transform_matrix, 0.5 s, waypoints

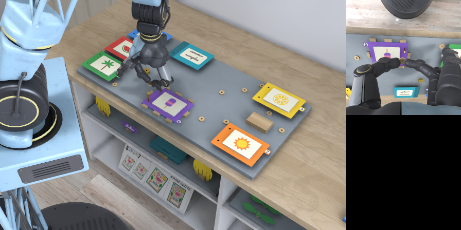R 413 204 100, -3 4 -100, -54 84 5, 10, tips 0 -19 158, 30 104 172, 0 14 160, -30 101 173. Camera 183 -741 973, 21 66 -72, 95 -31 0
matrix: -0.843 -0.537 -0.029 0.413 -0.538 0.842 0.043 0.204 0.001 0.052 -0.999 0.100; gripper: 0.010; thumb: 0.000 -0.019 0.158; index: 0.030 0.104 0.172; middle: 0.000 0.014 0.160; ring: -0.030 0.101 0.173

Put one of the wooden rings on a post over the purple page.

matrix: -0.843 -0.537 -0.034 0.404 -0.538 0.842 0.046 0.207 0.004 0.057 -0.998 0.085; gripper: 0.000; thumb: 0.000 -0.016 0.156; middle: 0.000 0.009 0.157
